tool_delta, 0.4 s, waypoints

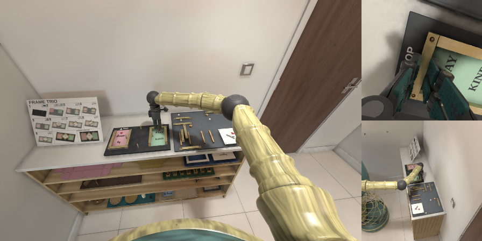R -166 674 734, 0 100 0, 12 0 -99, 15. Base. Head -9 40. Camera 719, 0 65 76, 100 0 0

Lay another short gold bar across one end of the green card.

R500500500500500500510 B500500500 E500500
